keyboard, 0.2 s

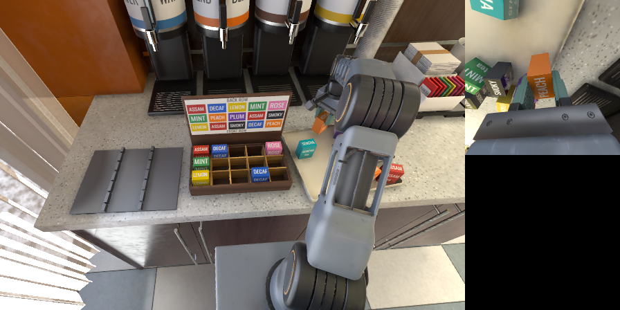R 328 550 583, 0 100 0, -63 0 77, 32. Base. Head -4 53. Camera 645, 0 80 60, 100 0 0

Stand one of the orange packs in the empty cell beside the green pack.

> a1 r32 s5 q1 x2
